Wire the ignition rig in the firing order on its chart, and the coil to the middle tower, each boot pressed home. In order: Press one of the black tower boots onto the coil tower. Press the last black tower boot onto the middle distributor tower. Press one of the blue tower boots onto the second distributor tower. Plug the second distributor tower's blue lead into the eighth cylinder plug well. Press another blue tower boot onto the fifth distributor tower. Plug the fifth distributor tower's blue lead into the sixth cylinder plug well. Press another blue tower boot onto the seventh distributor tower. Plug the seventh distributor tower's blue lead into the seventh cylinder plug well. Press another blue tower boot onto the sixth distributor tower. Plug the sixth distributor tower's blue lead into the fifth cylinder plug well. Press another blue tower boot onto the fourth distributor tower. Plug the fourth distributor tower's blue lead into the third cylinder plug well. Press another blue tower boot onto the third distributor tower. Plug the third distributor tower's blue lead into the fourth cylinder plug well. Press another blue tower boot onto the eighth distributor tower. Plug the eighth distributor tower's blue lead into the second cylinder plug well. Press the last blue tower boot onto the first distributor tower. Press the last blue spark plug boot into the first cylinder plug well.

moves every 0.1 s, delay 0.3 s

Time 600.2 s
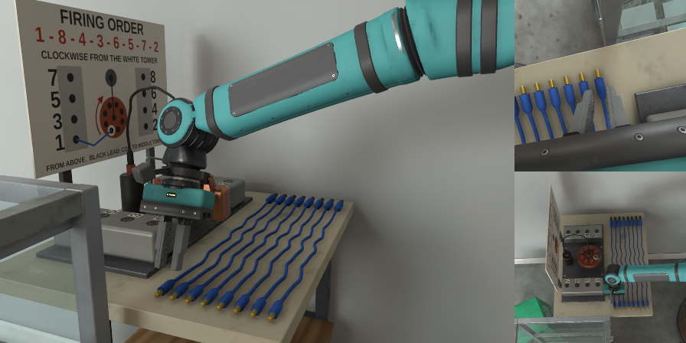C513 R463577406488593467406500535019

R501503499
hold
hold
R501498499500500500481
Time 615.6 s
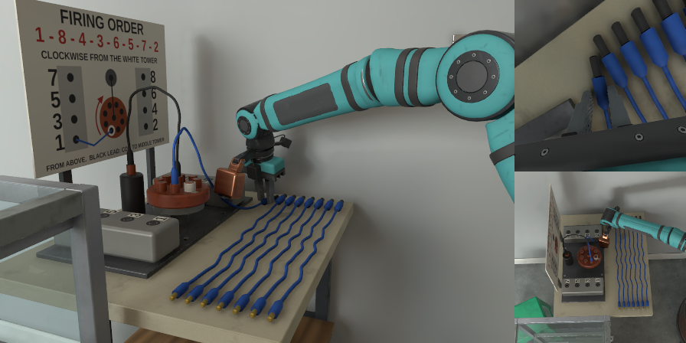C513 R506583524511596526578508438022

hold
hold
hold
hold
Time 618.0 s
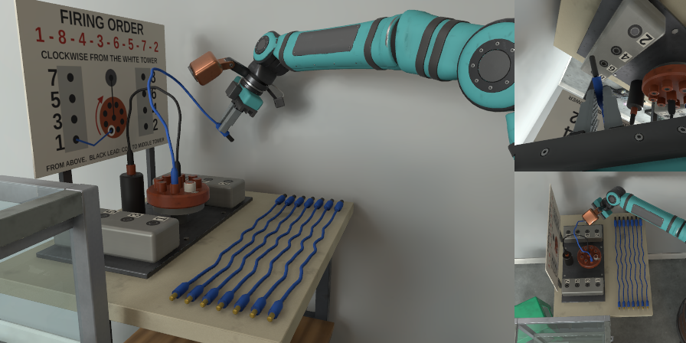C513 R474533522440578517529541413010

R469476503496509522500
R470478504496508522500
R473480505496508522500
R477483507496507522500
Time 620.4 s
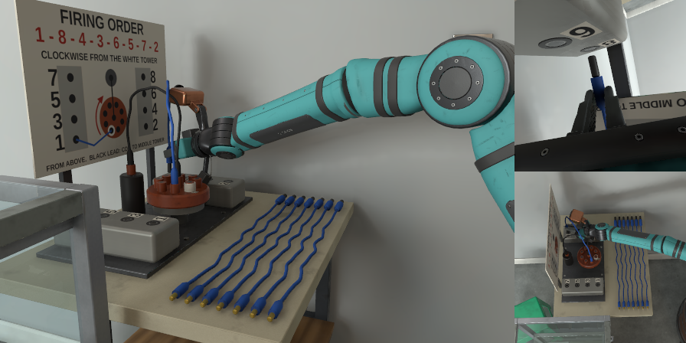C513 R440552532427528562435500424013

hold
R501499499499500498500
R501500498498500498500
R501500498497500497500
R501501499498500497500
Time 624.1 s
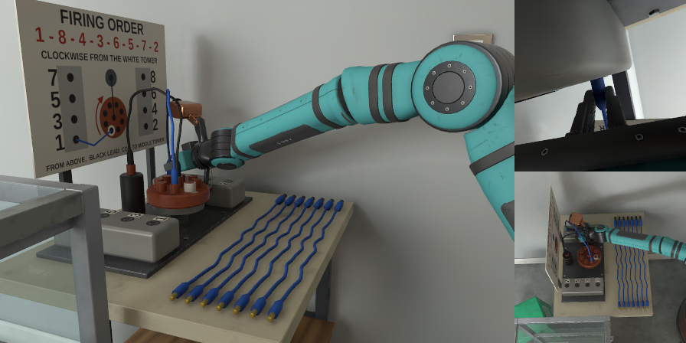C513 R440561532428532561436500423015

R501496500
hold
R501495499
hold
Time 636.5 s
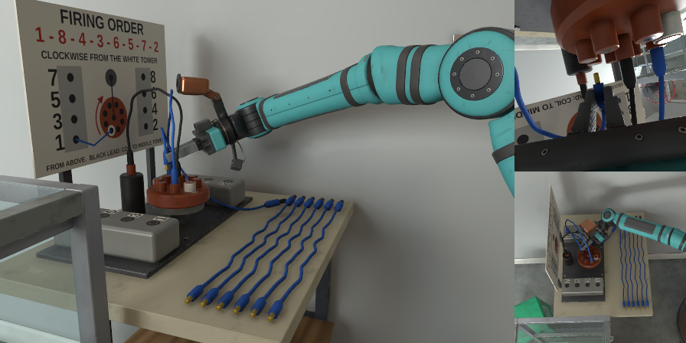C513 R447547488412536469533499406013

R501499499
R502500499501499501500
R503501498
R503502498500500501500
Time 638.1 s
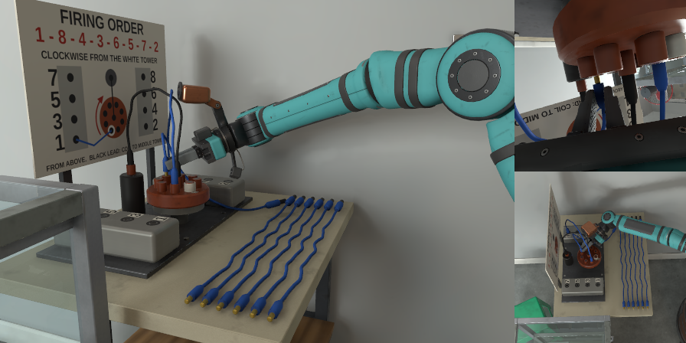C513 R447550488411534469533501406013

R501506499
R501507499
R501509499
R501511499
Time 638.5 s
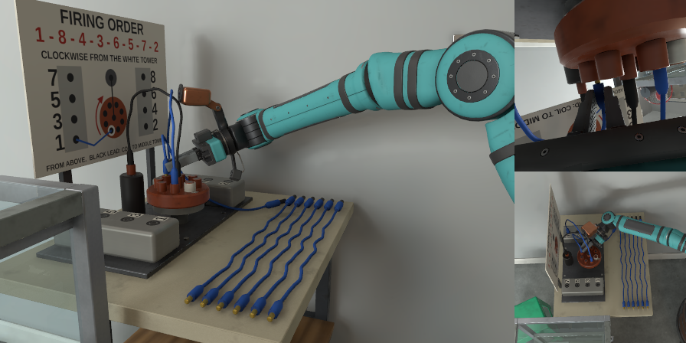C513 R447552488411534469534501406012

R501512499
R501511499
R501513499
R501499499500500499500
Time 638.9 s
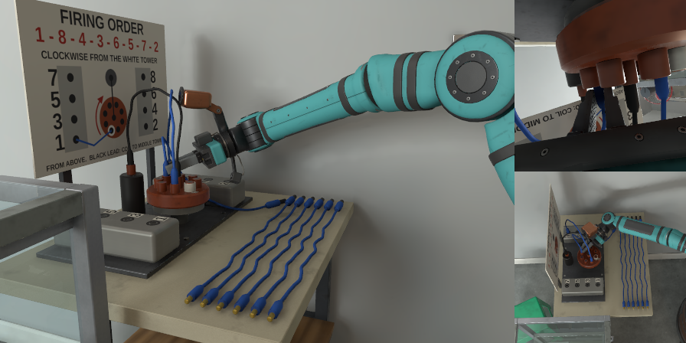C513 R447553488411533469534501406012

R501499499500500498500
hold
R501499499
hold
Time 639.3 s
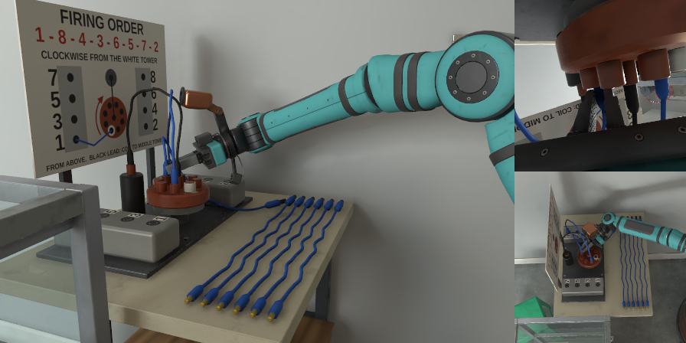C513 R447553488411532469533501406012

hold
R501497499501500498500
R501496499
hold
R502495499
hold
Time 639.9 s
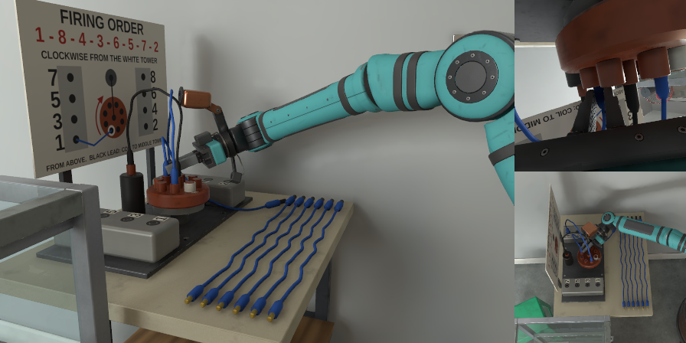C513 R447553488411534469534501406012

hold
R501498499
hold
hold
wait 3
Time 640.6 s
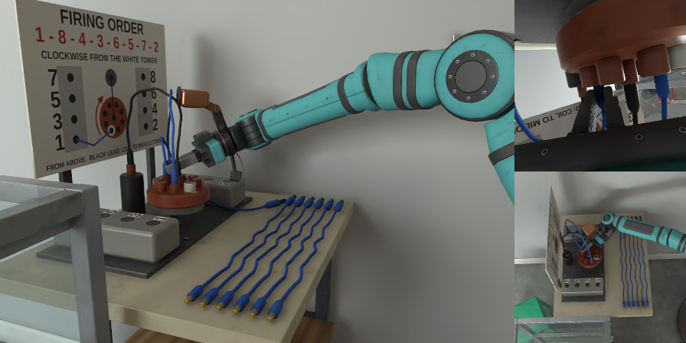C513 R447553488412536469533501406012

hold
hold
R501498499500500500510
R501498499500500500506
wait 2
R502498500
R509496502501499498500
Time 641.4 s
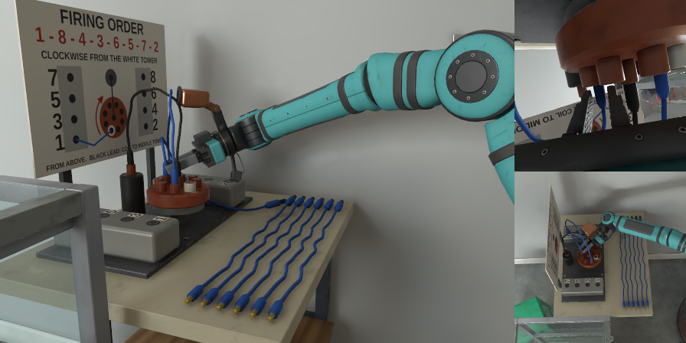C513 R447553488412536469533501406018

R517494505503499495500
R527493508505498492500
R533495510507497488500
R540498513510496485500
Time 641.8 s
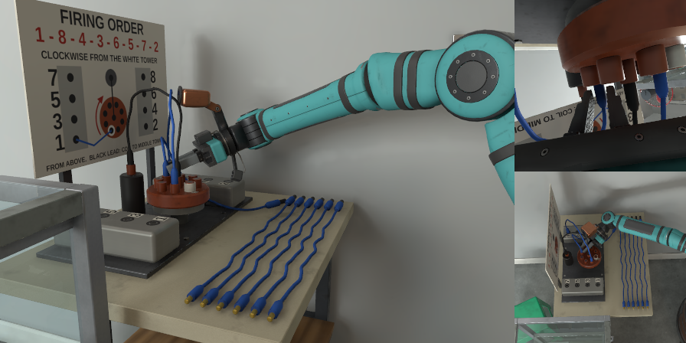C513 R448553488412537469534501406018

R543500515511495482510
R544501516512495481500
R543504515512495480500
R541506515512496480500
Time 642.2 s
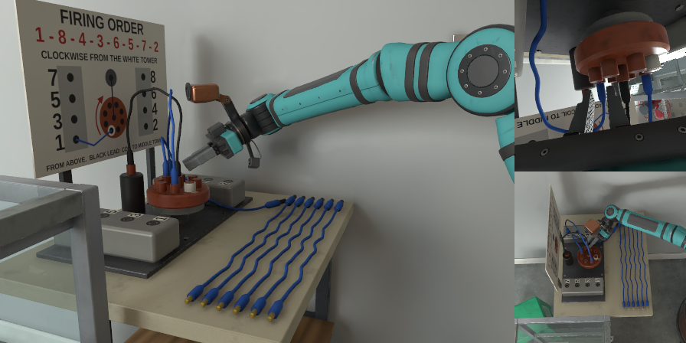C513 R460552492420551470538504407020

R539508513512496479500
R536510513512496479500
R534512513512496479500
R532513515511496479500
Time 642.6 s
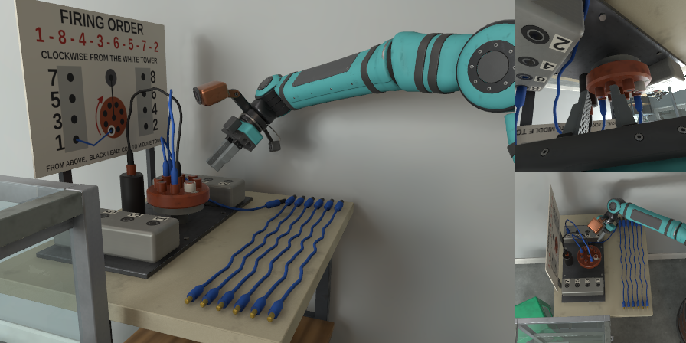C513 R474554498436572474544507410028

R531514516511496479500
R529513518511496479500
R528512518511496479500
R527510516511496479500
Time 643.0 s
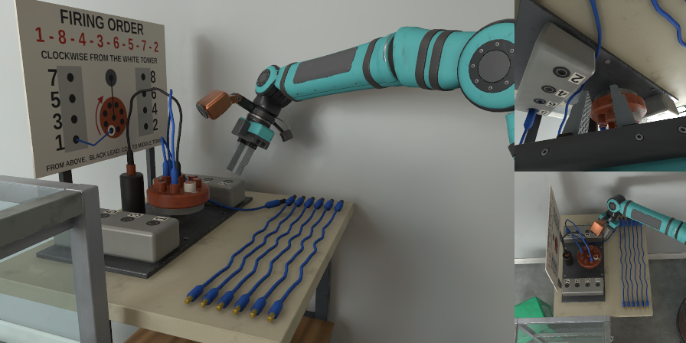C513 R486558503457588482550507414028

R525508515511496479500
R524506512512496479500
R523505511512496480500
R522506509512495480500
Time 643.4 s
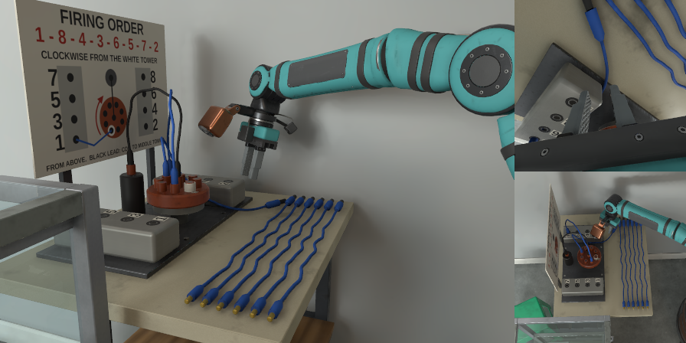C513 R495563509480598493556505417028

R520506508512495481500
R517508507511495483500
R512508504509496486500
R508508502506498490500
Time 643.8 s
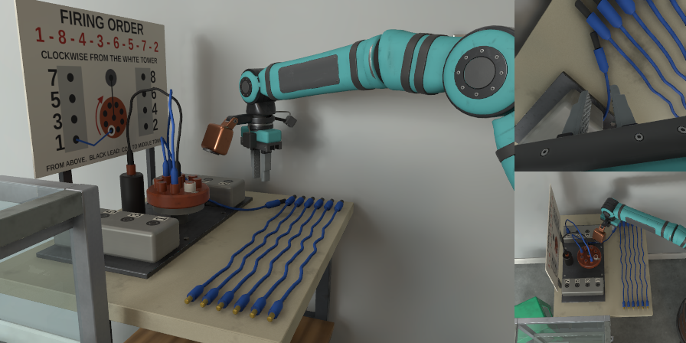C513 R503565513504600506561502421028

R504507500504499494500
hold
R501500499501499499500
hold
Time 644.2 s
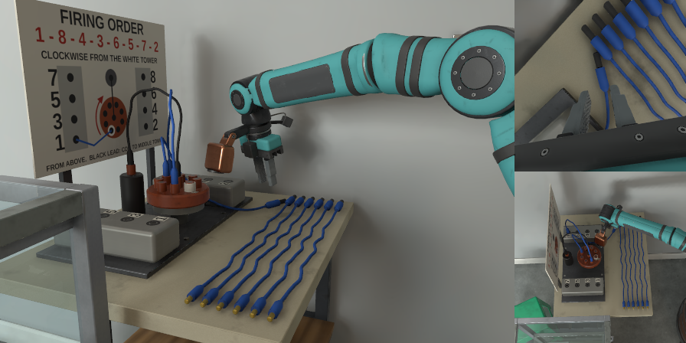C513 R507569515519597516564500423028

hold
R501499500
R502503502498500500500
R504509503496499499500
R506520503495498497500
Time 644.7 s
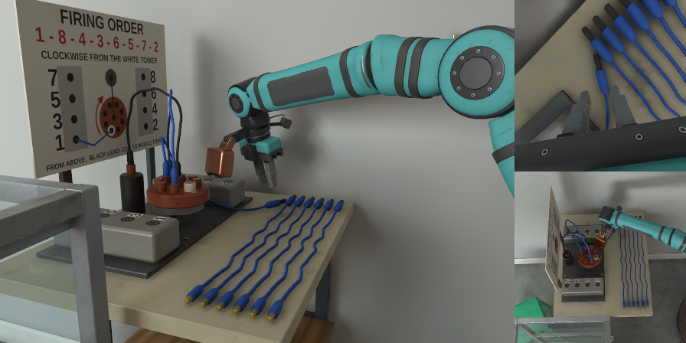C513 R507569515521596518565500424028

R507528501495497494500
R505529499
R503523498
R502514498
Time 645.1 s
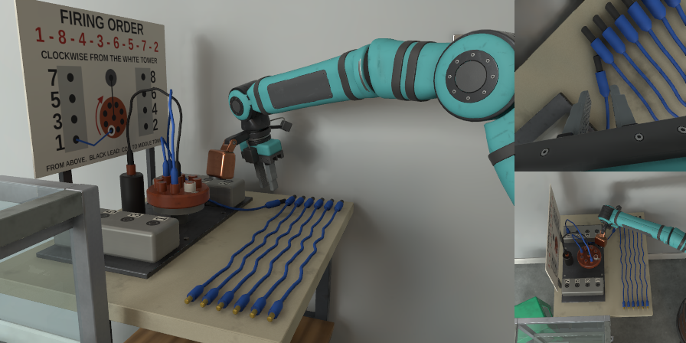C513 R508572516522597514566496425028

R502508499
hold
R501501499
hold
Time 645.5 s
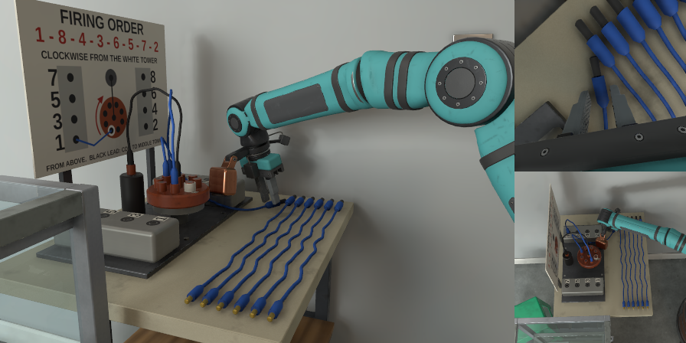C513 R509582516526596512567491426028

R501499499500500500471
R501498499
hold
hold
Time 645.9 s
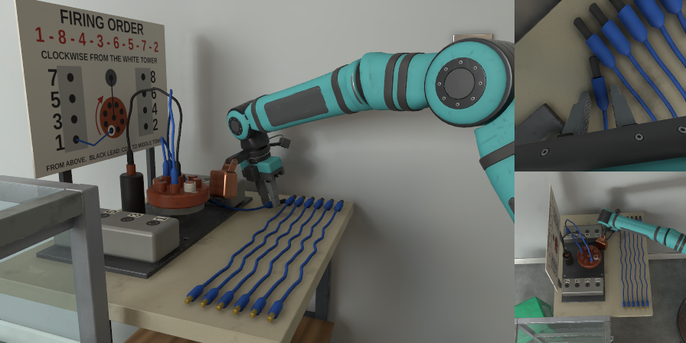C513 R509583516526596512567491426028

hold
hold
R501489499500501501500
R500479499500502504500
R500464498501503508500
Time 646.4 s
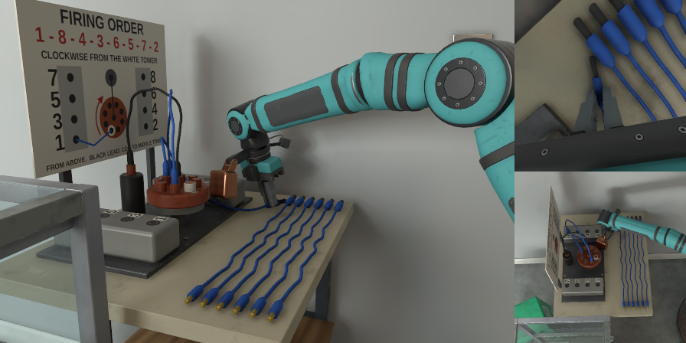C513 R509583516526596512567491426010

R499455498501504513500
R497449497500505518500
R494448497499506521500
R491450497499506523500
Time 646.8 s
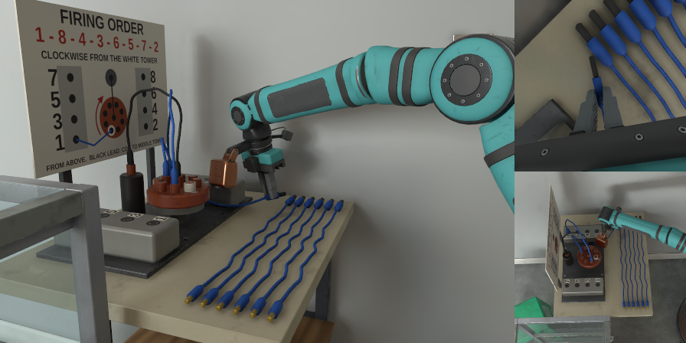C513 R509576516521597512565495424010

R488453496499505523500
R484456496499505524500
R481459496498505523500
R478462498498506523500
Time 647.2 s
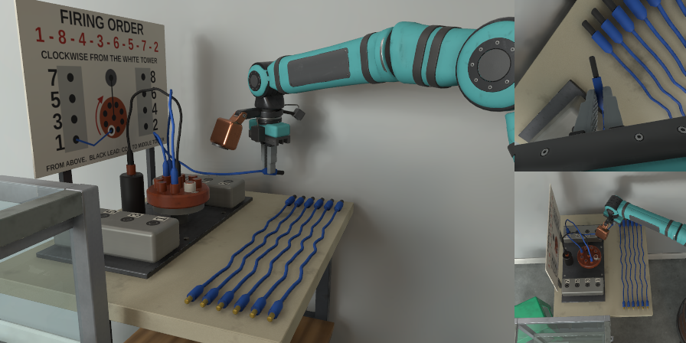C513 R507559515498599510559510420010

R475464499498506523500
R472467499498507523500
R471469500498507523500
R470471501498508523500
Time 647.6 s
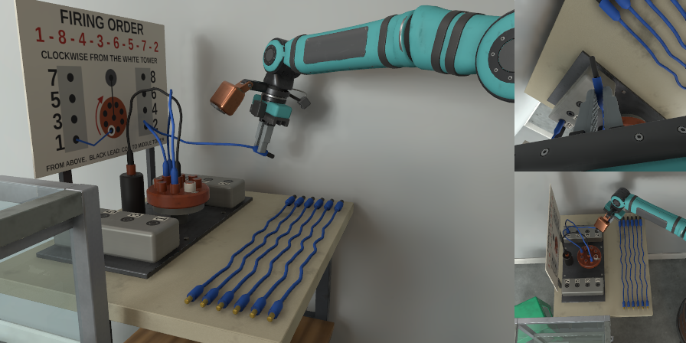C513 R500545515472595509549523416010

R470471502498508523500
R469472502498509523500
R469473503497509523500
R469475503497509522500
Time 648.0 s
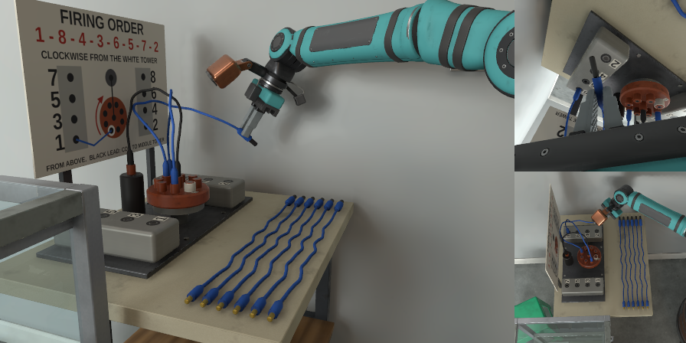C513 R489535515448585510534531411010

R469476503497509522500
R469478503498509522500
R471479503498510522500
R474482503498510522500
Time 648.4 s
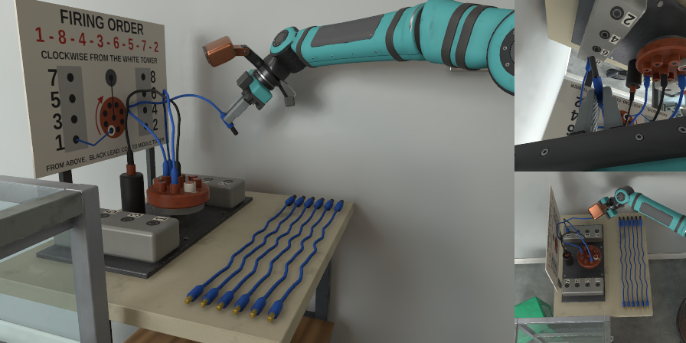C513 R478526516429569514515535407010

R477486503497510522500
R483495503497510521500
R490504503496512520500
R495516504496514518500
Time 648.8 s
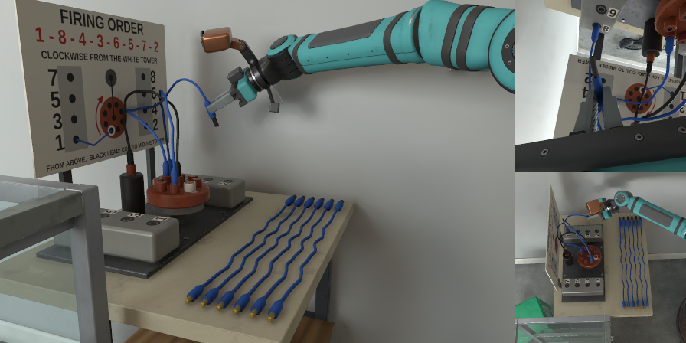C513 R468520518416550521496533406010

R498525505495516516500
R496533507494518513500
R492537508492520510500
R487540509490520507500
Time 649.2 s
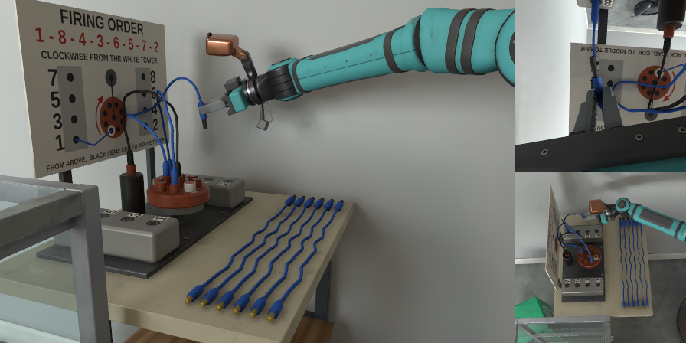C513 R464522519410530532475525406010

R483541510489520505500
R483540510490518503500
R483535508492515503500
R487525506494511503500
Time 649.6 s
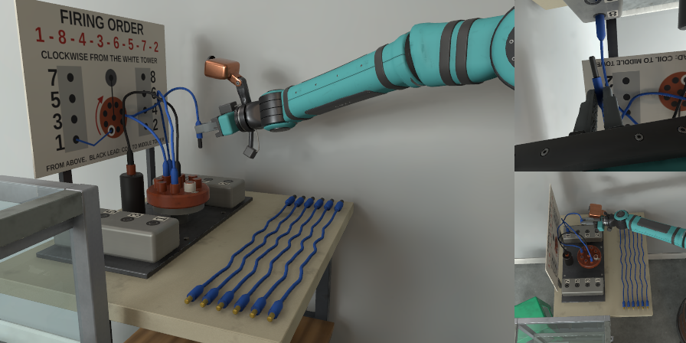C513 R461536523416524549452512413010

R490517504496508502500
R493513504
R494512503499503500500
R496508502
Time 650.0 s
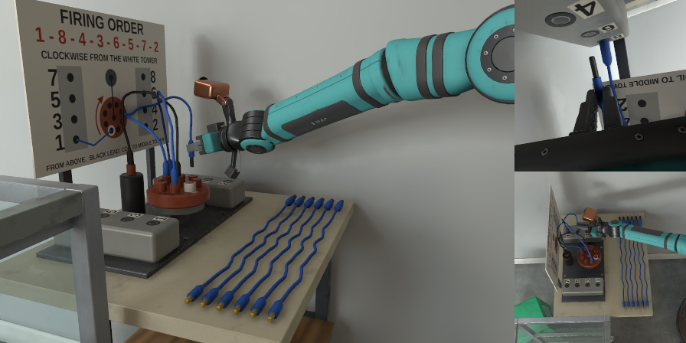C513 R455548526425526560438501422010

hold
hold
hold
hold
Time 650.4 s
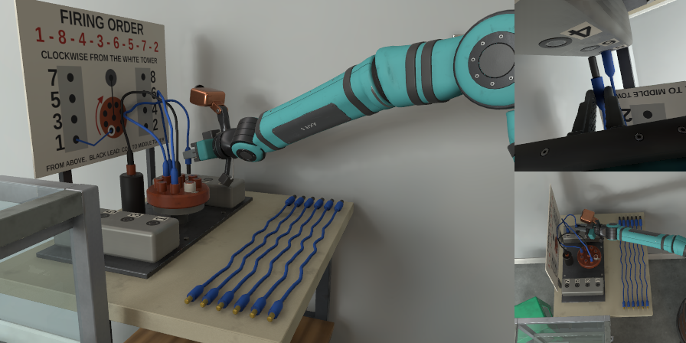C513 R453552527427527562435500424013

R501499498
R501500498499500499500
R501501498
R501502498
R501504498
R501505499
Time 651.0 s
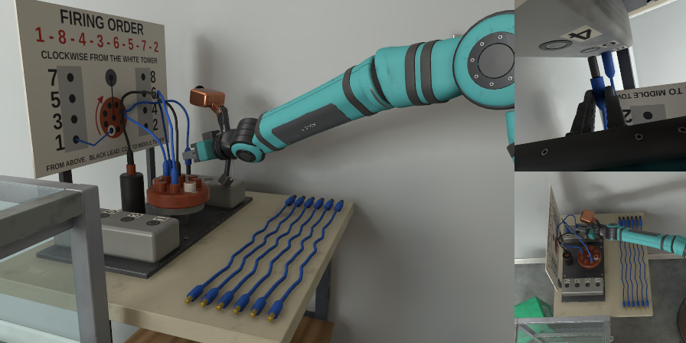C513 R453552527427528562435500424015

R500504499
R500503500
R500501499
R501501497
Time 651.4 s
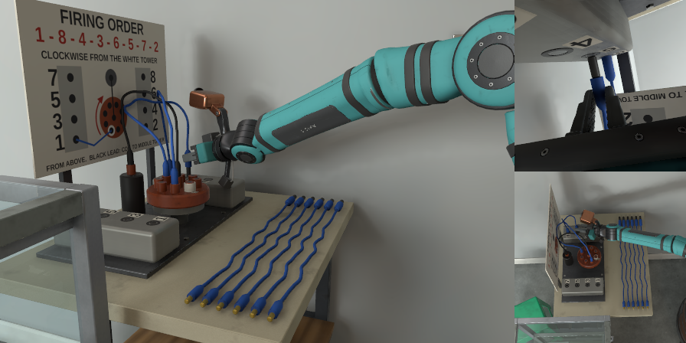C513 R453554527427529562435500424015

hold
R502502499
R502502500
R501503500
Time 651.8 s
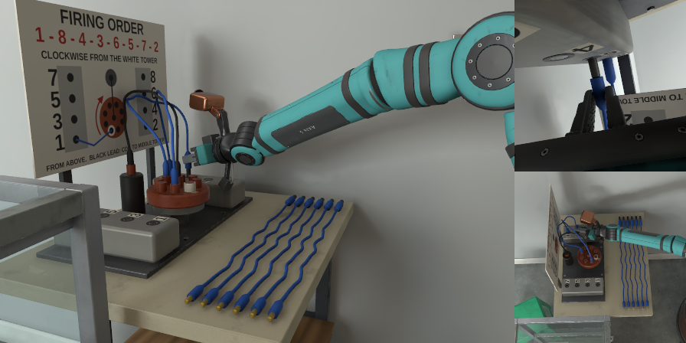C513 R453555527427528562435500424015

R501504499
R500505499
R500505499
R500507499
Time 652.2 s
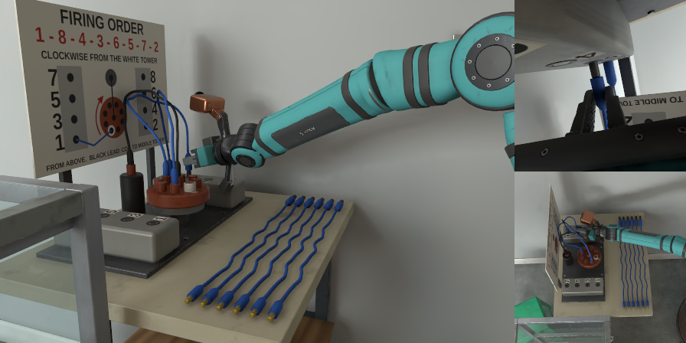C513 R453556527427529562435500424015

R500507499
R500507499
R500508499
R500510499
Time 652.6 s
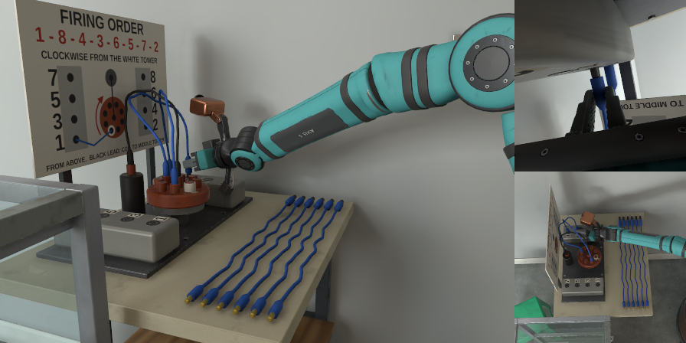C513 R453558527427528562435500424015

R500511499
R500512500
R500511499
R500511499
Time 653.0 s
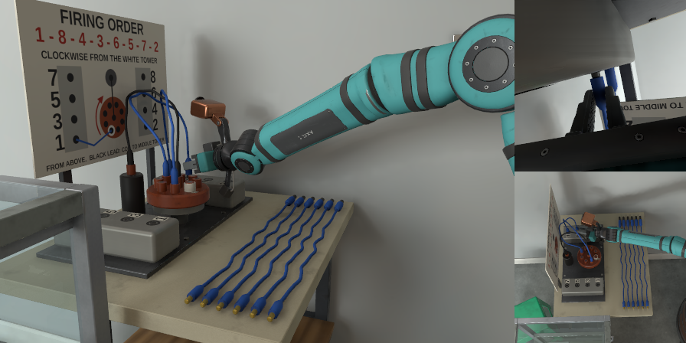C513 R454559527427527562435500424015

R500512499
R500514499
R500499499500500500500
R500499500499500499500
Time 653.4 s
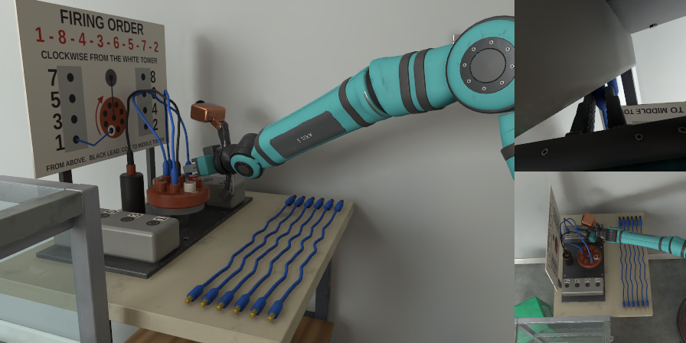C513 R454561527427527563435500424015

hold
hold
hold
hold
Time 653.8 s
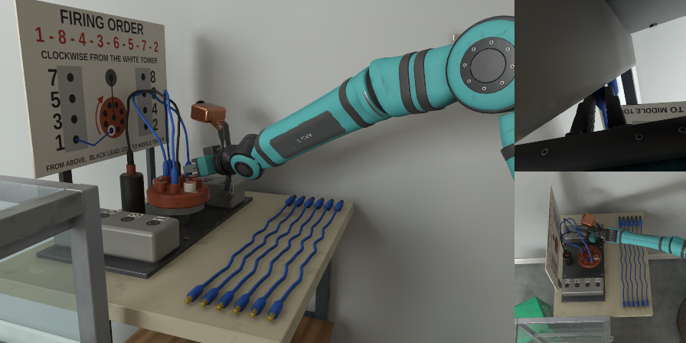C513 R454561527427527563435500424015

R500497499
R500496499
R500495499
hold
R500495499500500500500
hold
